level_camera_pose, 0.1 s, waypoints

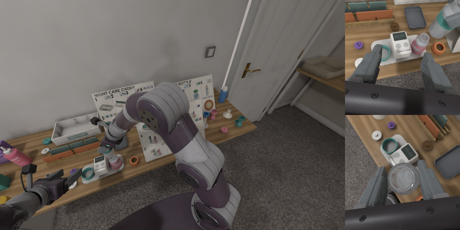R -320 553 345, -63 78 4, 5 -1 100, 49. L -410 550 215, -3 64 77, 100 0 4, 64. Base. Camera 803, 0 71 70, 100 0 0
R420638336437578504505499600049 L398637304497564577600500504064 B500500500

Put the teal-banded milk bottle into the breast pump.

R413638334438578500499499600042 L398637304498564577600499503064 B500501500
